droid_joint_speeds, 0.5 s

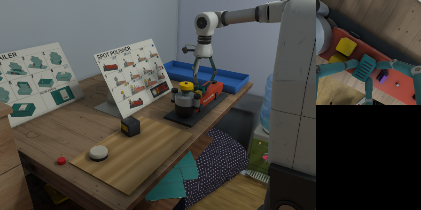R joints 92 78 -102 77 -88 78 -94, 495 -557 850, 0 0 -100, 4 -100 0, 36, tips 0 -29 200, 19 13 199, -17 11 198. Torso joints 335. Base. Camera -3 468 1297, 53 -73 -44, -81 -59 0

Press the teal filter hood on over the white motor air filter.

[0.05, 0.02, 0.04, 0.07, -0.02, 0.08, 0.05, 0.72, 0.000, -0.006, -0.001, 0.013, 0.006, 0.000, -0.015, 0.008, 0.002, 0.000, 0.000, 0.000, 0.000]
